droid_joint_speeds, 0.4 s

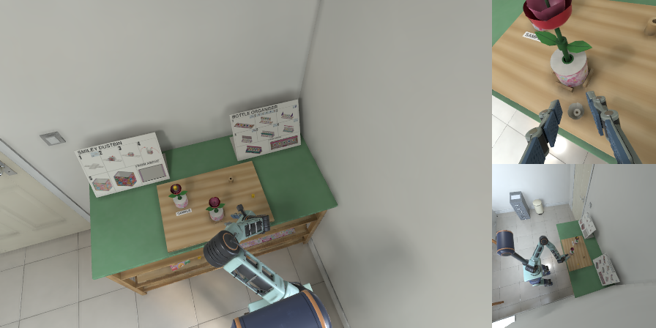R joints -50 53 -54 133 123 60 47, 508 124 99, 48 39 -78, 62 -78 0, 44. Torso joints 441. Camera -36 221 1522, 51 -16 -85, -30 -95 0

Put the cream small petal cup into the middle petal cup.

[-0.02, 0.04, 0.05, 0.03, 0.11, -0.02, -0.04, 0.68, 0.000]
